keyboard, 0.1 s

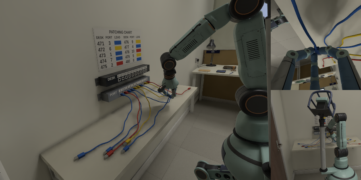R 209 331 806, 19 91 38, -19 -34 92, 10, tips 0 -13 147, 14 8 143, -9 0 146. Base. Camera 413, -2 33 94, 100 6 0

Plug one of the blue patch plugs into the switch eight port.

> a5 r4 w5 q4 x10 thumb 0 5 0 middle 2 3 1
